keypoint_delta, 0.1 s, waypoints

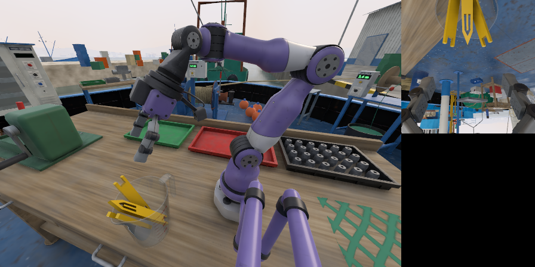R -125 152 214, -49 83 -26, 46 0 -89, 82. Camera 432, 0 50 87, 100 0 0

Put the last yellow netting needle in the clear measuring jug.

done
